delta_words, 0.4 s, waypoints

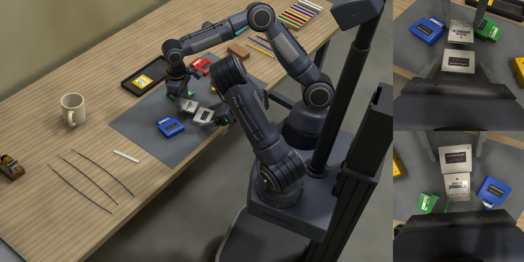R 30 1286 1356, 19 98 -7, -34 0 -94, 56. L 125 1318 1321, -71 65 26, 34 0 94, 97. Base. Camera 1340, 5 73 69, 100 -6 0

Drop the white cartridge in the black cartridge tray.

R left 9 up 2 away 25 cw 11 close 10 L right 10 up 50 near 4 B500500500
